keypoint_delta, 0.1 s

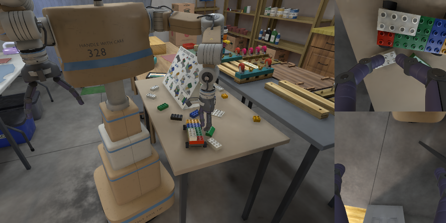R -358 297 502, 0 100 0, 86 0 50, 126, tips 0 -74 146, 0 74 147. L 143 494 644, 0 100 0, -21 0 98, 15, tips 0 15 146, 0 -16 146. Base. Camera 604, -2 54 84, 100 3 0

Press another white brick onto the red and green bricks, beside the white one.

R500500500 L515501498498501503507501496t500501500i500499501 B500500500
